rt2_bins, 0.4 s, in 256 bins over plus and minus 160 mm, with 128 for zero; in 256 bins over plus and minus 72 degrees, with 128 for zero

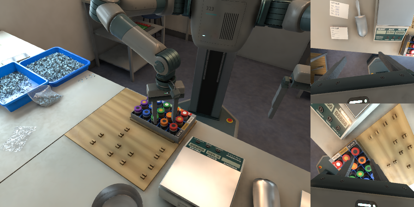R 607 -104 83, 0 0 -100, 52 -85 0, 63. L 609 310 237, 0 0 -100, 0 -100 0, 128. Base. Camera 1166 76 689, -69 -27 -67, -36 93 0

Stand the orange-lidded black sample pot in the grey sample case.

0 117 121 199 128 128 128 0 128 128 128 128 128 128 0 128 128 128
